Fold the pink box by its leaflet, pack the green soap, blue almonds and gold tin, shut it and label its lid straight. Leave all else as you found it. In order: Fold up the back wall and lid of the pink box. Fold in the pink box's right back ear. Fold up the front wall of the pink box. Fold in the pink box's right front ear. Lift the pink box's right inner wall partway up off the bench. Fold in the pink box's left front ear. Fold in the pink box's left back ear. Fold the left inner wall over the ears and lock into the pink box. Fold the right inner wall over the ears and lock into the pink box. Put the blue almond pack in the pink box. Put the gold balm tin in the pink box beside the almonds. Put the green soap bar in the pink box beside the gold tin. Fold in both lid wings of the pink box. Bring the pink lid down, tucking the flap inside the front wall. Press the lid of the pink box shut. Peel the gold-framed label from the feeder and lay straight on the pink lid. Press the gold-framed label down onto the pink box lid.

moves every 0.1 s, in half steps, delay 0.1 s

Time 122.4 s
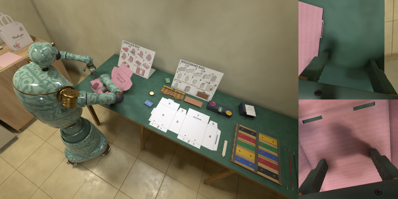C552 R411783484500600500423500436080e449718424 L356783552499600501436499577070e286713546

R498514499 L510504485
L511504486
hold
hold
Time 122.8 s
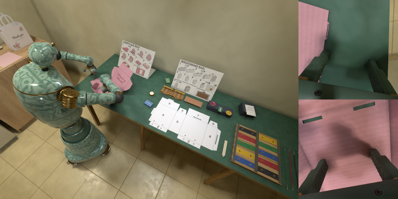C552 R411783484500600500423500436080e449718424 L357783550499600501436499577070e287713546

L505488492
L505472492
L506462490
L510460488495500497500
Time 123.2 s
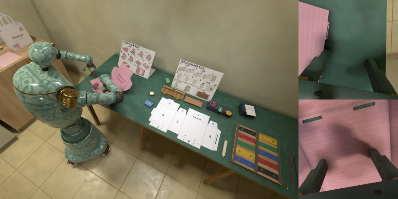C552 R411783484500600500423500436080e449718424 L357779550499600502436498577070e288711547

L512464484491500492500
L516472482486500489500
L521480475479500484500
L526488471475500479500
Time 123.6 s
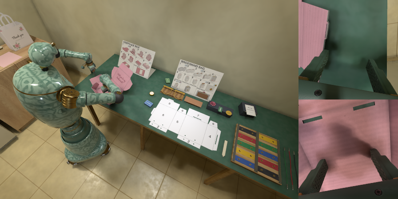C552 R411783484500600500423500436080e449718424 L359772547505600494436507577070e286708547

L529494466472500477500
L532496461470500476500
L537498457472500477500
L538492456473500476500
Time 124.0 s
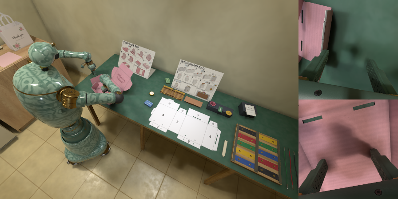C552 R411783484500600500423500436080e449718424 L365771540521594474440533573071e283711546

L538488455473500476500
L538486455472500477500
L539488454472500477500
L539492454472498477500
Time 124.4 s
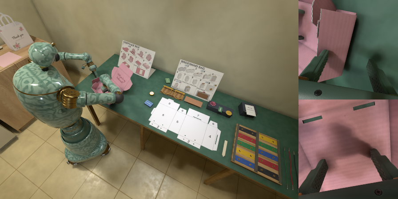C552 R411783484500600500423500436080e449718424 L373768531535584458447555565071e283716545

L540496452472498477500
L541496450475500479500
L539496454479500484500
L537496457484500488500
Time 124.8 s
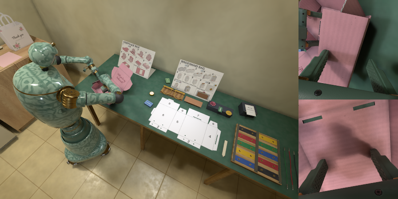C552 R411783484500600500423500436080e449718424 L383767519549565441459576550071e284724541

L531496463496500495500
L524498470505500503495
L520502477512500510500
L514506485516500515500
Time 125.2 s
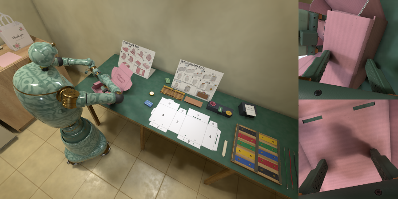C552 R411783484500600500423500436080e449718424 L389766512550563440460578548066e289727540

L508506491512500510500
L504504498
hold
hold
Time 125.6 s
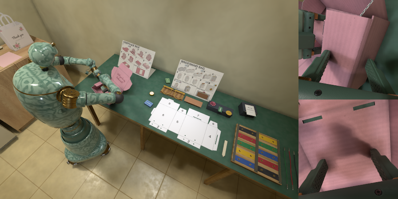C552 R411783484500600500423500436080e449718424 L390766510546570445456572554066e293724541

R498500499
R501482498500500500507
R506448494 L499502502500500500500
R514418490501500503509
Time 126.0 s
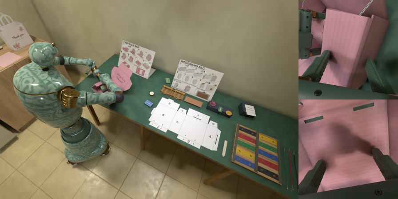C552 R411780484500600500423500436087e450717424 L390766510546569445456572553066e293725541

R524408485498500503500
R532414480496500502509
R547442468496500502500
R561472456498500503505e522486436
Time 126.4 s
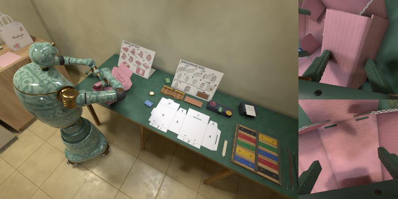C552 R417762480498600499424498436105e455705420 L390766510547569445456572553066e293725541

R561498456498500503500
R547516464
R520520477
R496516483
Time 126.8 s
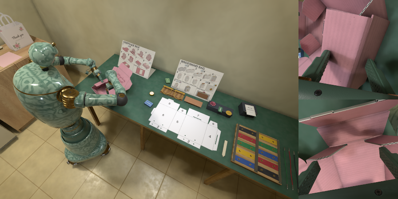C552 R428762472496600498424496436110e459704407 L390766510547569445456572553066e293724541

R484510485
R479508482499500502500
R480510483
R484510488497500501497
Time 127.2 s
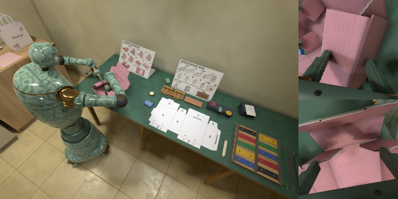C552 R426763468497600498424497436110e459705405 L390766510547569445456572553066e293724541

R489512491498500499500
R493512496500500500487
R497512498
R500512500500500500487
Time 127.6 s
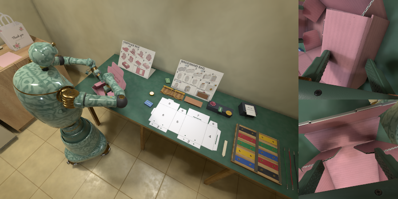C552 R424764467498600499424498435094e459705404 L390766510547569445456572553066e293725541

R500514500
R500514500500502500487
R502516501
R502516501500500500488
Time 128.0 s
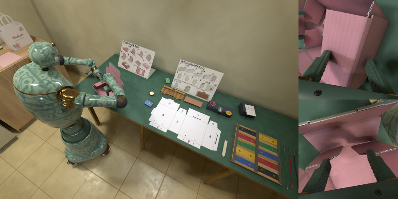C552 R424765467498600499423498436067e459706404 L390766510547569445456572553066e293725541

R502518501
R502518501501500498490
R502520501
R502518501501500498493
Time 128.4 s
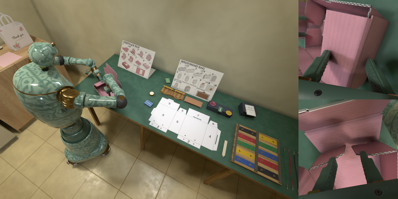C552 R425767468499600499423499436043e459707404 L390766510547569445456572553066e293725541

R501518498
hold
R499514497
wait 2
R501516498
R503516499499500502496
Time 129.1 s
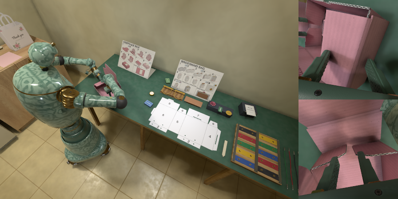C552 R425767468500600501423501436035e459707404 L390766510547569445456572553066e293725541

R503516499
R502516501 L503502499502500501497
L506506499515496507500
L508508498527492513497
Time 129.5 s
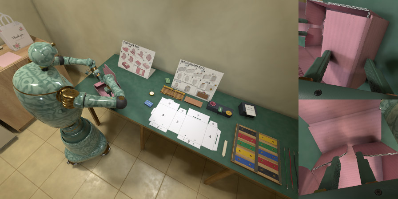C552 R425768468500600501423501436030e458707404 L390767510547569445456572554063e293724541

L509510501532492513500
L508510503535492513497
L509510504536492511500
L509512504534492510497
